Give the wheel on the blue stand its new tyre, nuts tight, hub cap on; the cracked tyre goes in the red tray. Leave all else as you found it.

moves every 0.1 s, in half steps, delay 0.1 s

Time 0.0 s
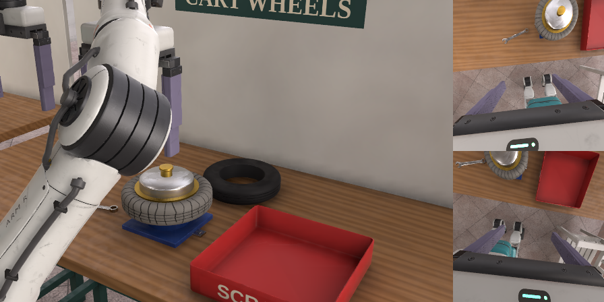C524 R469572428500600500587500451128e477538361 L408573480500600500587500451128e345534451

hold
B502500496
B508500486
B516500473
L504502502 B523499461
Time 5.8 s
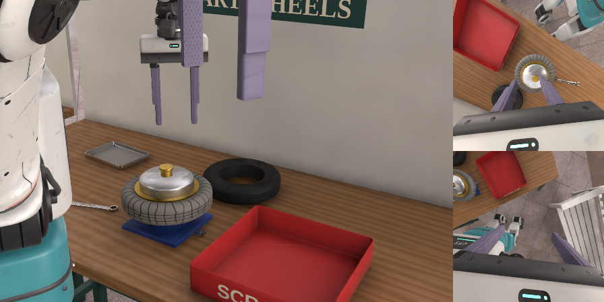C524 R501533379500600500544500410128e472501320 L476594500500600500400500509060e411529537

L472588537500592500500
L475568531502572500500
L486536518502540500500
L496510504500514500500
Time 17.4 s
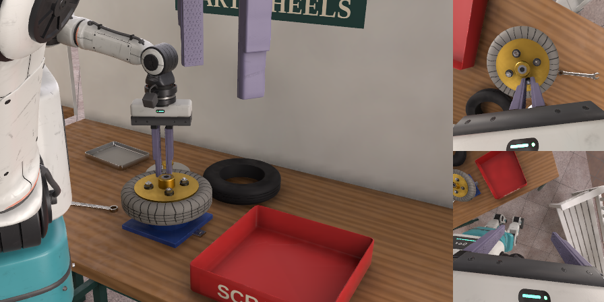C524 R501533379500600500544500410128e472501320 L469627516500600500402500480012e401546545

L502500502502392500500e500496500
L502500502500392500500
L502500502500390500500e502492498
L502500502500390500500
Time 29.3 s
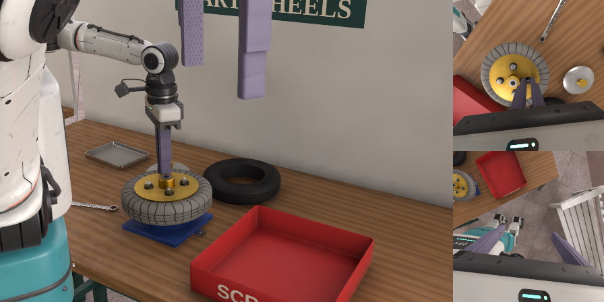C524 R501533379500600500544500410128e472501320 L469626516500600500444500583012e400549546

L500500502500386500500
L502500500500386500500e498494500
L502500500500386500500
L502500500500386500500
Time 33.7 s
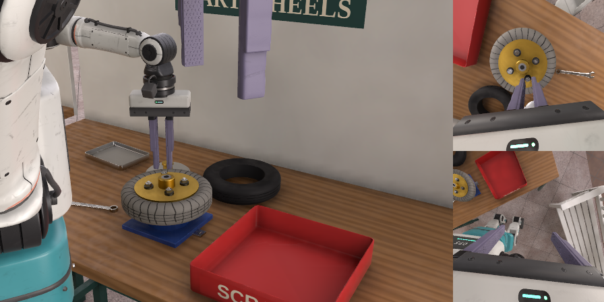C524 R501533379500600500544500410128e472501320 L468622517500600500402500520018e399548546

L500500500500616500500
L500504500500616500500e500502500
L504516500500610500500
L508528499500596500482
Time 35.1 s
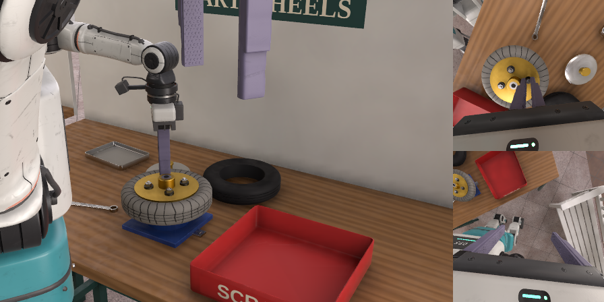C524 R501533379500600500544500410128e472501320 L469626516500600500462500593012e400551546

L500500500500388500500
L500500500500386500500e502492498
L500500500500386500500
L502500500500386500500
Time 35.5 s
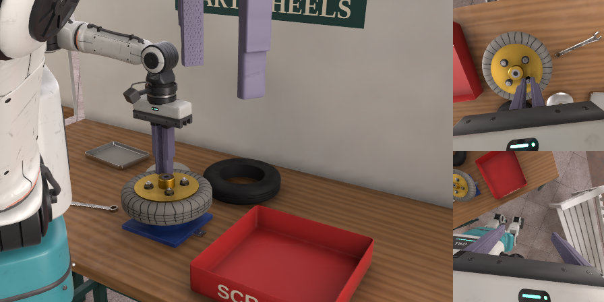C524 R501533379500600500544500410128e472501320 L469626517500600500405500531012e400549546

L502500500500386500500
L502500500500386500500e504492498
L502500500500388500500
L504500500500388500500
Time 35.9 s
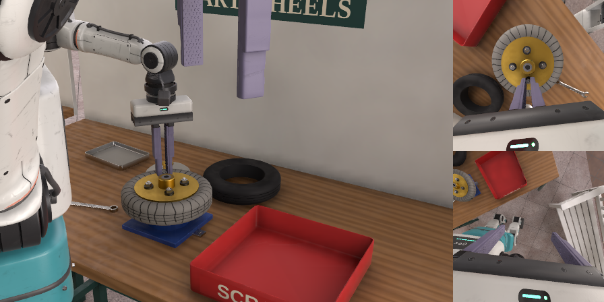C524 R501533379500600500544500410128e472501320 L468626517500600500415500447012e400549546

L504500500500386500500
L504500500502386500500e500494500
L504500502502386498500
L506500501500386498500e502492498
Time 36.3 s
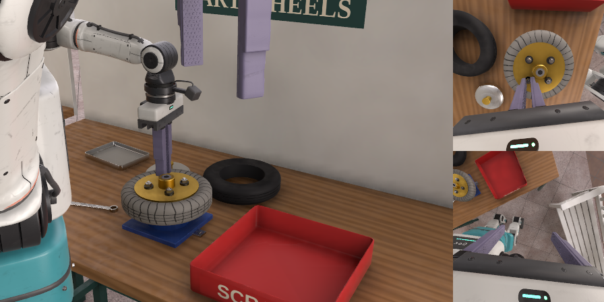C524 R501533379500600500544500410128e472501320 L468626516499600500485500401012e400548546

L506500501500386498500
L506500501502386498500
L504500504502386498500e502492498
L504500504500386498500
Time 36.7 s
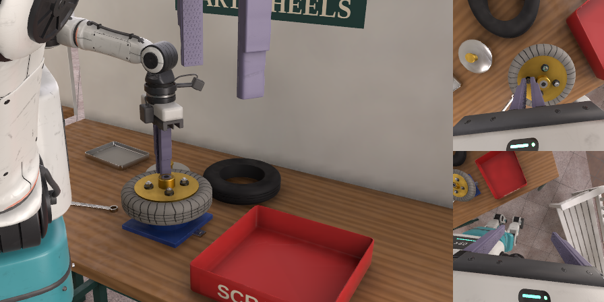C524 R501533379500600500544500410128e472501320 L468626516500600500566500425012e400547545

L504500504502386500500
L504500504502386500500
L502500504502386498500e500494498
L502500504502386498500
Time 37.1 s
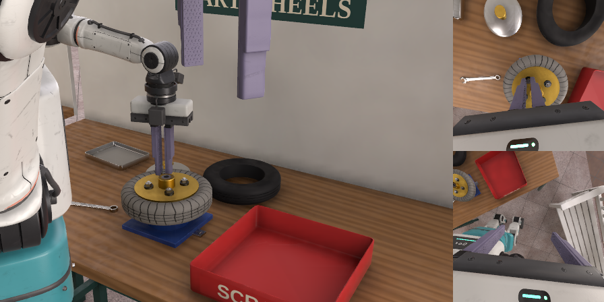C524 R501533379500600500544500410128e472501320 L469626516500600500600500503012e401546545

L502500504500394500510
L500500504500436500506
L500500504502478500500
hold
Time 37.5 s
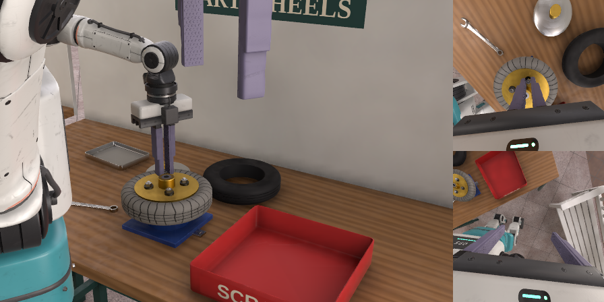C524 R501533379500600500544500410128e472502320 L469626517500600500580500560022e400546545

L500498500500508500500
L500484500500544500500e498490498
L500474500500582500500e496488498
L500480500500604500500e496498500
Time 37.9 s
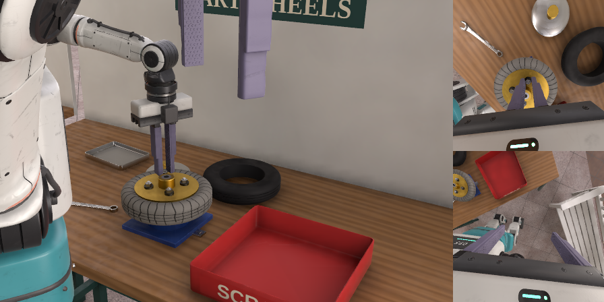C524 R501533379500600500544500410128e472501320 L469623517500600500591500541018e400545545

L500494500500612500500e500502500
L498500500500616500500
L498500500500618500500
L498500500500616500500
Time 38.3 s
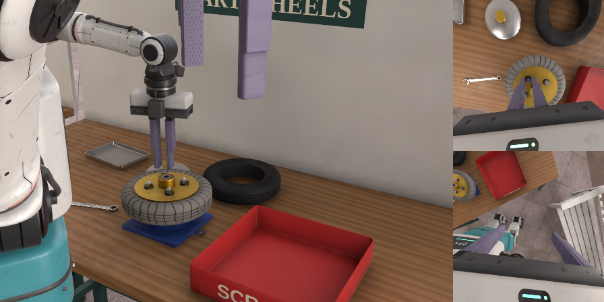C524 R501533379500600500544500410128e472501320 L469622517500600500590499457018e399546545

L500500500500616500500e502502500
L500500500502616500500
L500500500502616500500
L498502500500616502500e502500500
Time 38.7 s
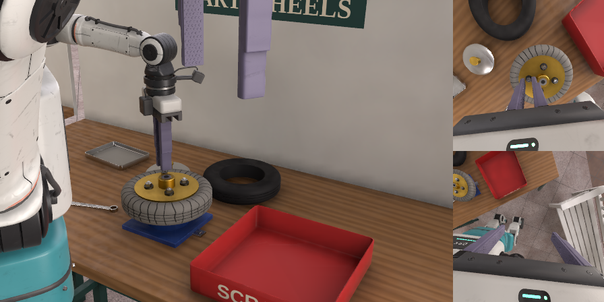C524 R501533379500600500544500410128e472501320 L469622517501600500523500403018e399548546

L498500500500616502500
L500498500500618500500
L498500500500618500500
L498502500500616500500e500500500
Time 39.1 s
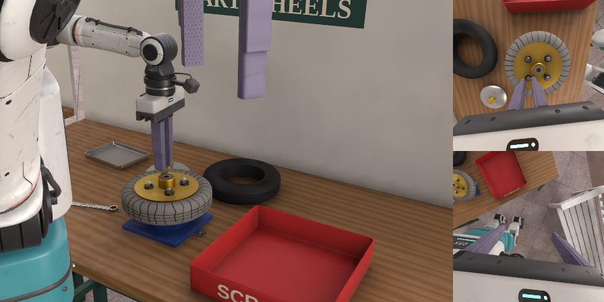C524 R501533379500600500544500410128e472501320 L468622517500600500439500421018e399549546

L500500500500616500500
L500500500500616500500
L498500500500616500500
L498500500500616500500e498500500
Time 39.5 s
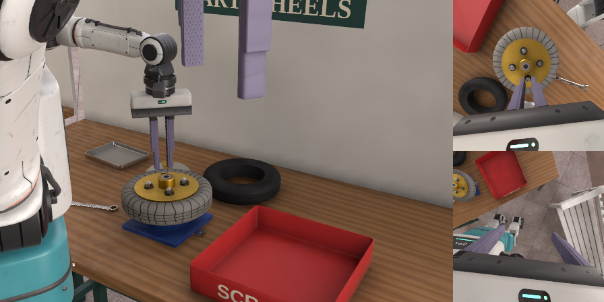C524 R501533379500600500544500410128e472501320 L468622517500600500400500498018e399550546

L500500500500616500500
L500500500500618500500
L500502502500616500500e500502500
L504516500500608500500
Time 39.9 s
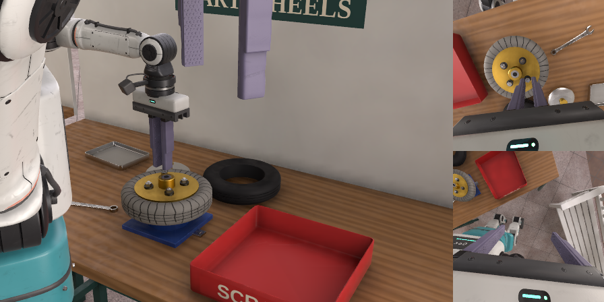C524 R501533379500600500544500410128e472501320 L468622517500600500436500577018e399550546

L508526497500596498482
L506520499500558500500
L502508500500520500500
hold
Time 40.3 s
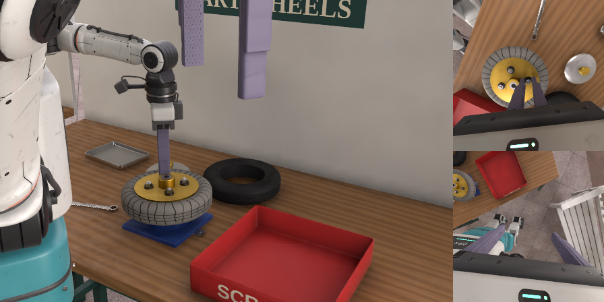C524 R501533379500600500544500410128e472501320 L469626517500600500487500599013e401552546

hold
hold
L498500502500490500500
L498500502500450500500
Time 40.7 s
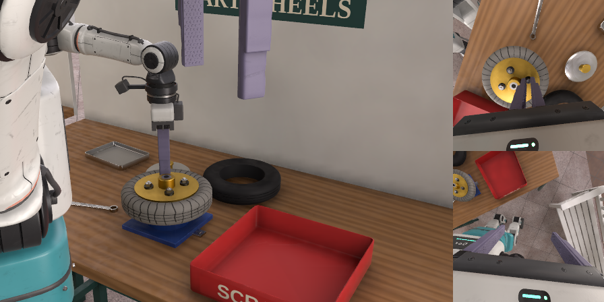C524 R501533379500600500544500410128e472501320 L469626516500600500485500599012e400552546

L498500502500408500500e502492498
L500500500500388500500
L500500500500384500500
L500500500500384500500e500496500
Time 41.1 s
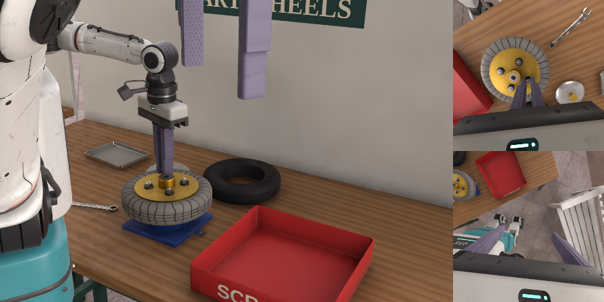C524 R501533379500600500544500410128e472502320 L469626517500600500419500559012e400551546

L500500500500384500500
L500500498500384500500
L502500498500384498500e502494498
L502500498500384498500
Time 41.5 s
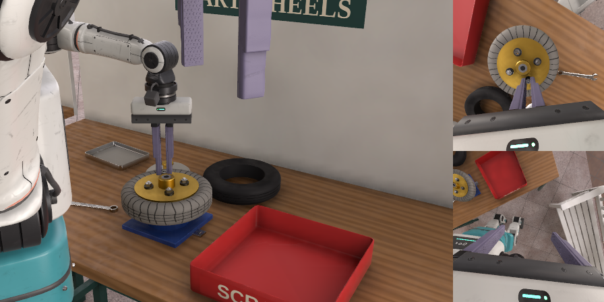C524 R501533379500600500544500410128e472502320 L469626517500600500403500475012e400550546

L504500498500384498500
L504500500500386500500e502496500
L504500500500386498500
L506500499500384498500
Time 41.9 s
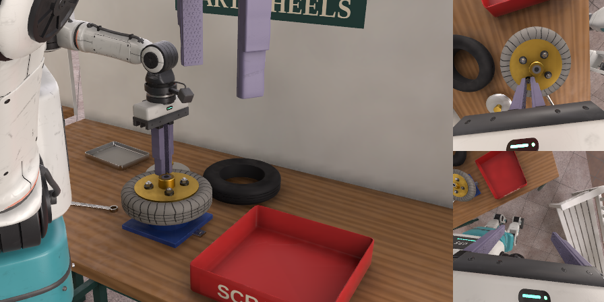C524 R501533379500600500544500410128e472501320 L468626517499600500458500409012e400550546

L506500499500384498500e504492498
L506500501500384498500
L506500501500384498500
L506500503502384498500e498494500
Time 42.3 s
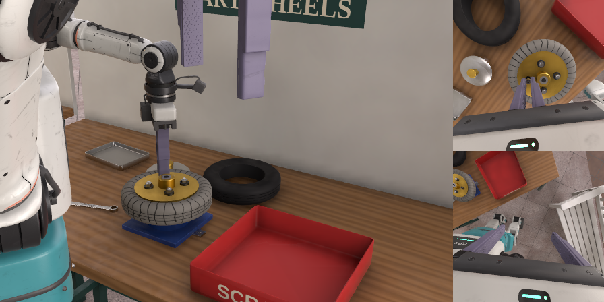C524 R501533379500600500544500410128e472501320 L468626516499600500544500410012e400549546

L506498503502384498500
L504494504502384498500
L504492504502392498500e498492498
L502492504500434500500
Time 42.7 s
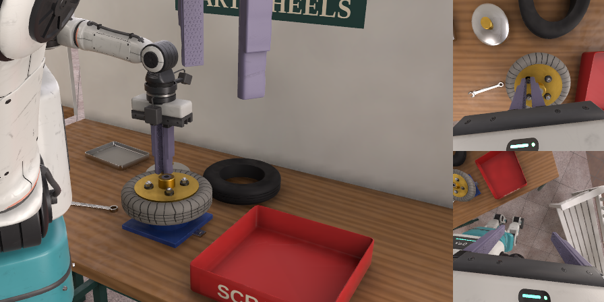C524 R501533379500600500544500410128e472501320 L469625516500600500597500475012e400547545

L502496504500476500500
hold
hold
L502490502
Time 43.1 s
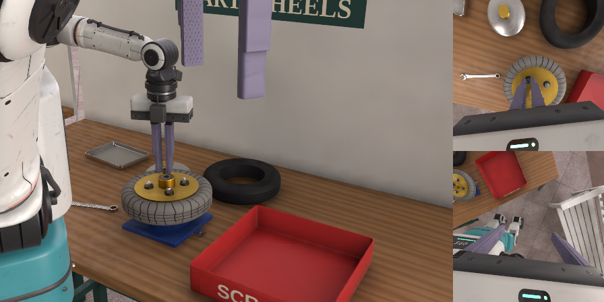C524 R501533379500600500544500410128e472502320 L469624516500600499599500486012e400547545

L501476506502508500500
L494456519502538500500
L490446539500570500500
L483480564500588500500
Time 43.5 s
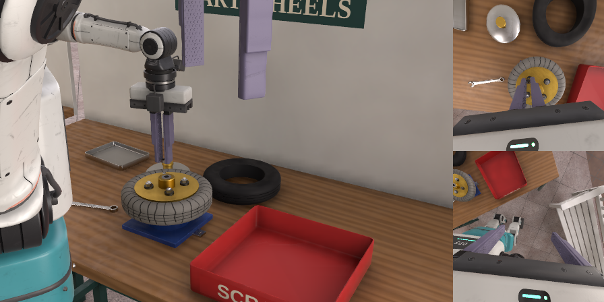C524 R501533379500600500544500410128e472502320 L468616521500600500591500459012e397546545

L477526581500596502500e456524507
L477564581500604502500e462530506
L482588570502608500500e472528503
L486602554502610500500
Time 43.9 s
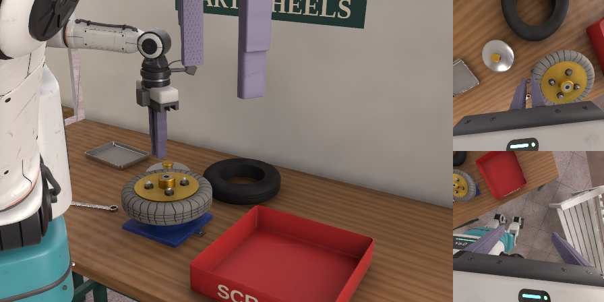C524 R501533379500600500544500410128e472502320 L463628538500600499536499407012e389552546

L490606537502610500500
L492600523502598498500
L497584510500582498500
L498554504500550500500
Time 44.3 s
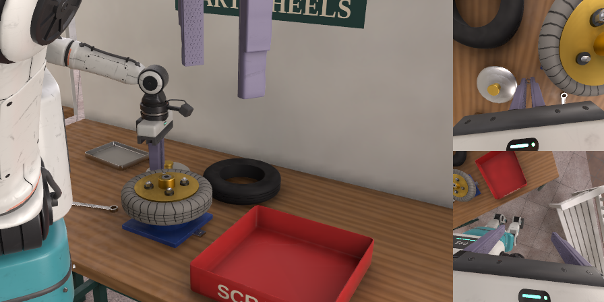C524 R501533379500600500544500410128e472502320 L461649544500600500464500407012e390559547

L500526500502518500510
L500508500
hold
hold
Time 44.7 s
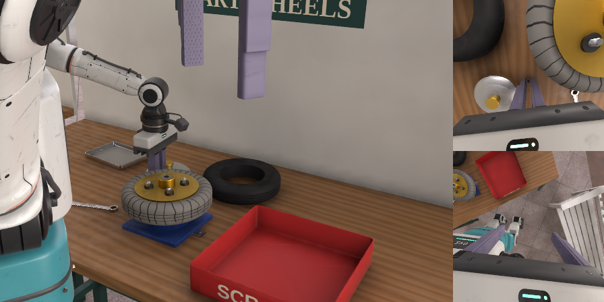C524 R501533379500600500544500410128e472502320 L461653544500600501457500410016e390560547

hold
hold
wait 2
L500488500
L500476500e498490500
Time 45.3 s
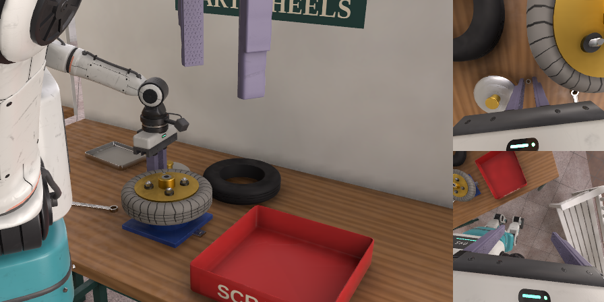C524 R501533379500600500544500410128e472502320 L461652544500600500457500410022e390560547

L500462500e492482499
L500452498500508500496
L501440494498540500500
L504428485498574500500
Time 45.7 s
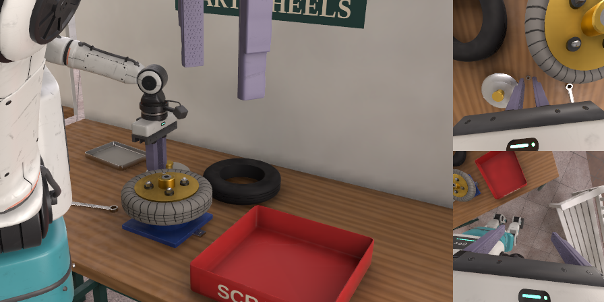C524 R501533379500600500544500410128e472502320 L461641543500600500445500416022e388556547

L509426471500596500500
L513428454502606502500
L518436442500608502500e526472497
L519446434500608500500e530472497
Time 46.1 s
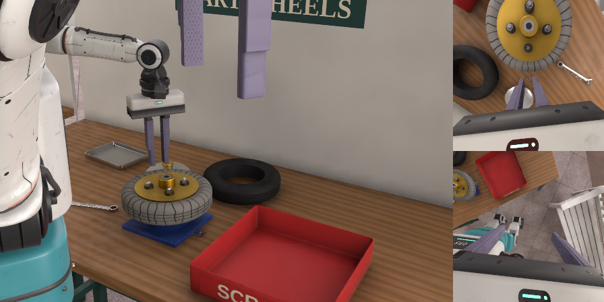C524 R501533379500600500544500410128e472502320 L464625534500600500402500479022e390552546

L520456425500608500500e536476496
L521464421498608500500e542480495
L523472419498608500500e547482493
L523480415500608500500e555484490
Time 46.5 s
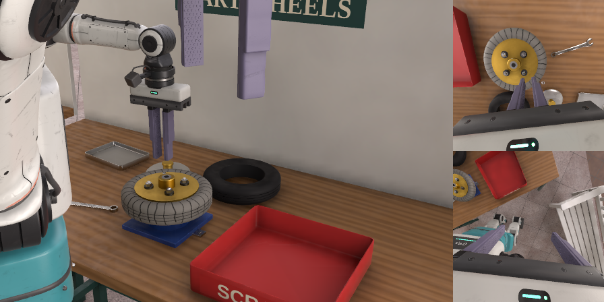C524 R501533379500600500544500410128e472501320 L469617517500600500419500559018e400547545

L523490415500608500500e559486487
L521502417498604502500e564488483
L519516434498590500500
L515528454498572500500
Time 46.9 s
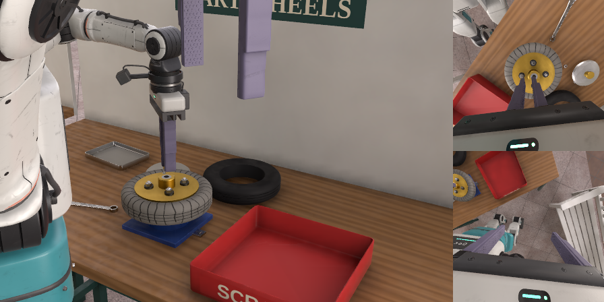C524 R501533379500600500544500410128e472501320 L474617499500600501483499599018e413545542

L508528477498542500500
L501526494
L494532503500500498500
L491538505500498498482
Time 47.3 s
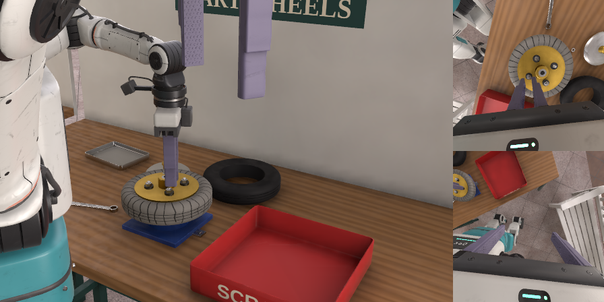C524 R501533379500600500544500410128e472501320 L475624496500600500502500600018e416548542

L494526505
L498510502500500500500
hold
hold
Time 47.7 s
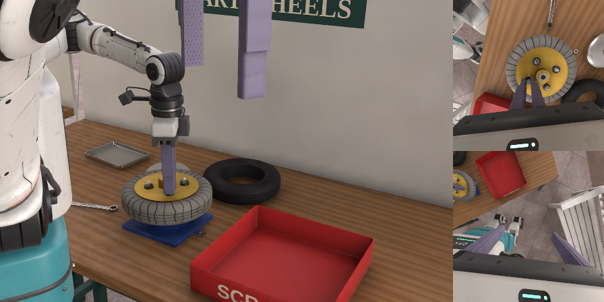C524 R501533379500600500544500410128e472501320 L474627497500600500502500600012e415550543

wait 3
L498500502500450500500e500490498
L498500502500400500500
L500500500500386500500
L500500500500384500500e502492498
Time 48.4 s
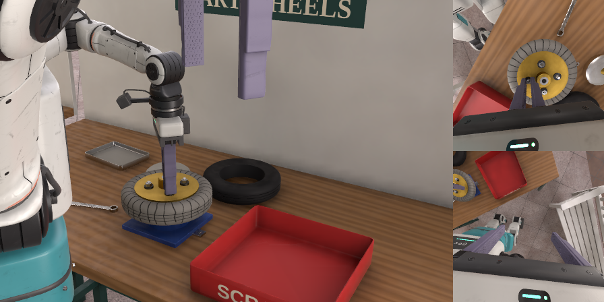C524 R501533379500600500544500410128e472501320 L474627497500600500455500589012e415549543

L500500500500384500500
L500500498500384500500
L500500498500384500500e502492498
L502500498500386500500
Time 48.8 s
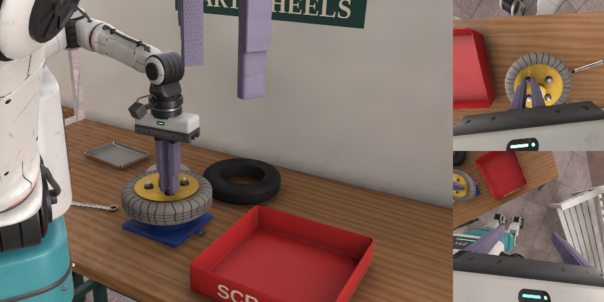C524 R501533379500600500544500410128e472501320 L474627497500600500402500522012e415547542

L502500498500386500500
L504500498498384500500e502492498
L504500498500384498500
L504500498500384498500
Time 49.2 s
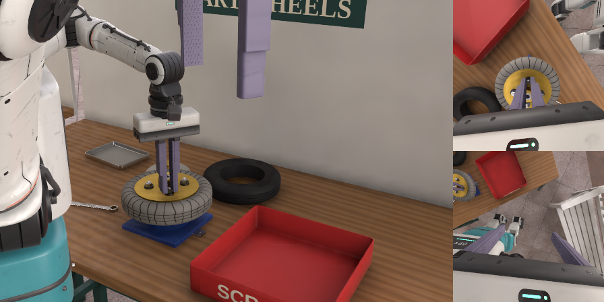C524 R501533379500600500544500410128e472501320 L473627497499600500421500438012e415546542

L506500499500384498500e502494498
L506500499500384498500
L506500499500384498500e500490498
L506500501500384498500
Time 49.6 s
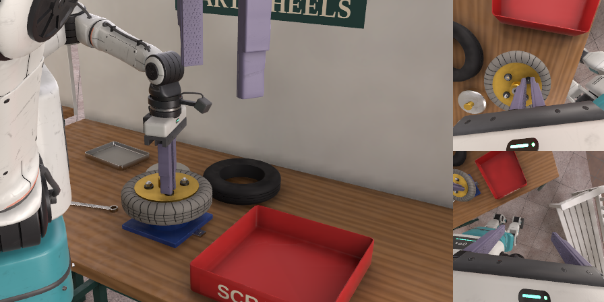C524 R501533379500600500544500410128e472501320 L473627497499600500498500400012e415544542

L506500501500384498500
L506500501500384498500e502488496
L506500503502384498500
L506500503502384498500
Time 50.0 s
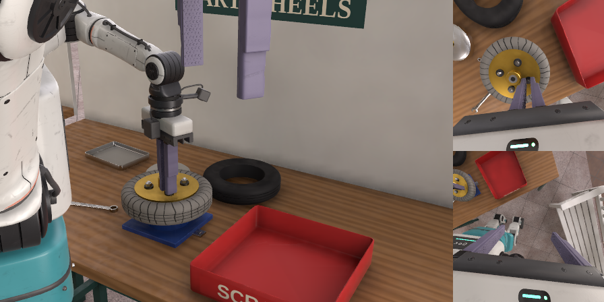C524 R501533379500600500544500410128e472501320 L473627497499600500577500436012e415542541

L504500504502384498500e498490498
L505500506502384500500
L505500506502384500500
L503498506502392498510e500488496
